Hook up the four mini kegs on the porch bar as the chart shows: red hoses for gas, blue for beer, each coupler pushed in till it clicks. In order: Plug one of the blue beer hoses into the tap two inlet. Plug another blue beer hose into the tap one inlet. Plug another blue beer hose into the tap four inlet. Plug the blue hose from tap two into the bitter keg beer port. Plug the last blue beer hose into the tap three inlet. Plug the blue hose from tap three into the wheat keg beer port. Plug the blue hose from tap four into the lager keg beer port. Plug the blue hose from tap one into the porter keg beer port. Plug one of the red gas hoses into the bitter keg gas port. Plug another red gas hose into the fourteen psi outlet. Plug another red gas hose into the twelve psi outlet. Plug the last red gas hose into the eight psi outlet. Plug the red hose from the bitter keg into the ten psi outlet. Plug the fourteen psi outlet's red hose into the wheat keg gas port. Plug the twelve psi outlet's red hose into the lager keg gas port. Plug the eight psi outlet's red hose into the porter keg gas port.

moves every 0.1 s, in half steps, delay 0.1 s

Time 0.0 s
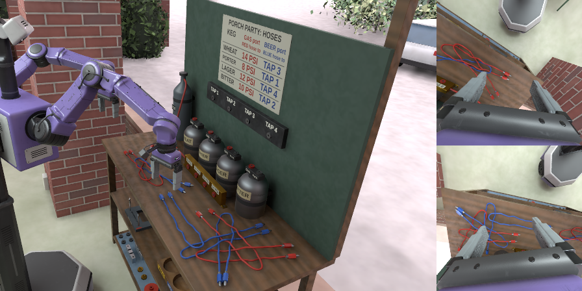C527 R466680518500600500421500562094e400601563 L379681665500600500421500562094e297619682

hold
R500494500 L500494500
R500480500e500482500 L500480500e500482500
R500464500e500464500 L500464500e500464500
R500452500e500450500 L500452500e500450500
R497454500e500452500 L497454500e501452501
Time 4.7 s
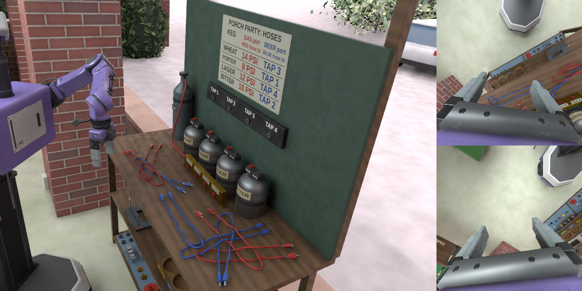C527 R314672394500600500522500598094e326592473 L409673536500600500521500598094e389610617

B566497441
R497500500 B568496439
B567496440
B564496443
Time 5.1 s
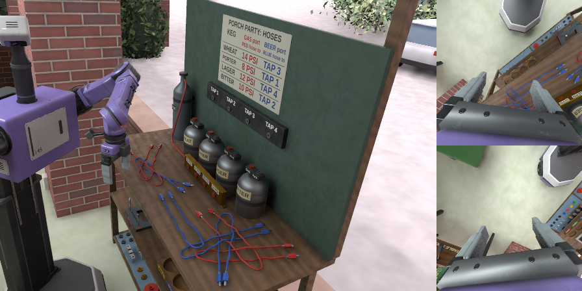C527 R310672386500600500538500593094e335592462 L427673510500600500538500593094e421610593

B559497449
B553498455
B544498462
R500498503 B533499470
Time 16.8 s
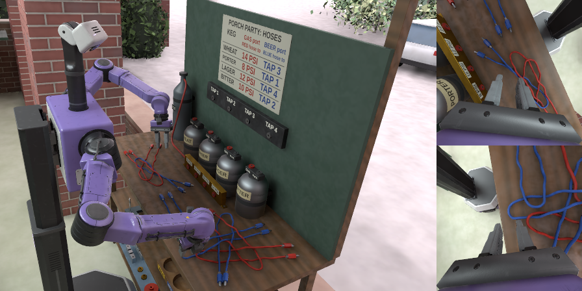C527 R488734491479591537587500549031e429659433 L449706632508597476402512515031e372631680

L423580603481434509500
L421578603480434507500
L422574602481436506500
L422572599480440505500
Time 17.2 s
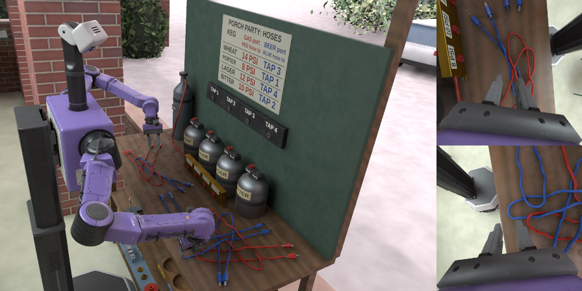C527 R488734491479591537587500549031e429659433 L436720651515594469404506474031e352641683

L433572587483446505500
L445570571486456502500
L465554545491470502500
hold
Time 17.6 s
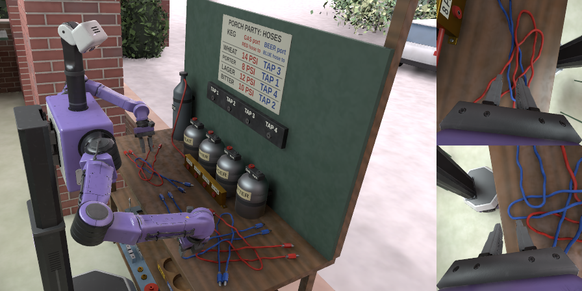C527 R488734491479591537587500549031e429659433 L426731664523591465415501447031e337648681

L492512509
hold
hold
hold
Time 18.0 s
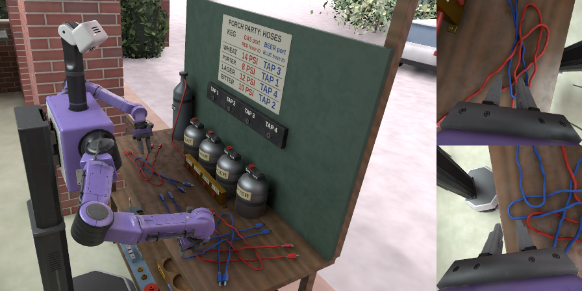C527 R488734491479591537587500549031e429659433 L424734665524591465418500443031e335650681

R491512516500500500495 L494502503500474497500
R482524534500500500490 L488504505499446496497
R475534547 L483506505497422494500
R473536548 L478506506497412494500
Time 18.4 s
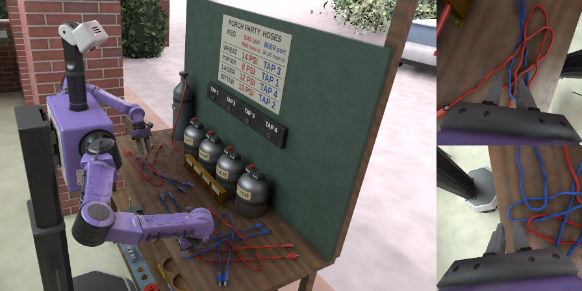C527 R487736494479591537587500549021e429659433 L423734666530590469427501431027e331651680

R478538536 L477506507499410493500
R486540523 L478506509499410493497
R494540511 L478506509499408493500
R498538504 L477506510499408493500
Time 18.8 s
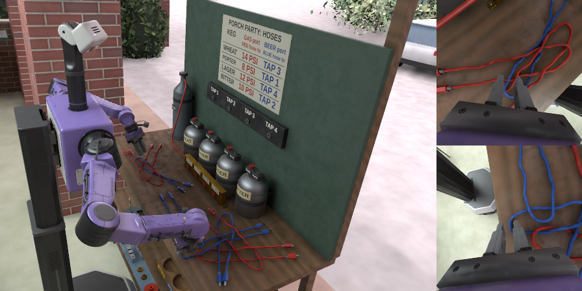C527 R484741499479591537587500549021e432660434 L420735667542589484462502408025e319656673

R499528501 L474506510499408493500
L472506511499408493496
L471506513499408493500
L471508513499412493500
